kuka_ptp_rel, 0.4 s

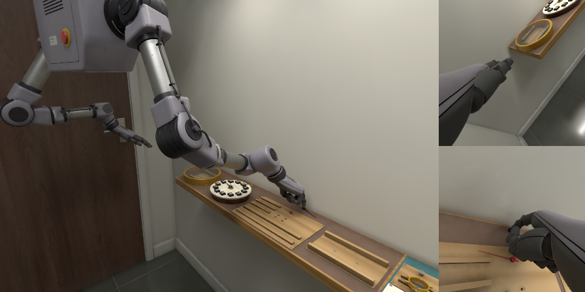R joints -14 28 79 -5 -42 61, 361 -541 17, 0 0 -100, 71 -71 0, 0, tips 32 78 94, 26 110 121, 5 40 64, -11 38 59, -27 36 54. L joints -40 10 131 27 -58 -33, 241 239 108, 0 0 -100, -82 57 0, 29, tips 56 -104 75, 30 -143 96, 5 -153 102, -20 -145 97, -44 -123 85. Torso joints 660. Base. Camera -405 -804 466, 77 58 -28, 60 -80 0

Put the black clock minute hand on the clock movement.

R: PTP_REL {A1 0.62, A2 -0.62, A3 -1.72, A4 -0.64, A5 1.18, A6 -0.04}
L: GRIP(28.8)
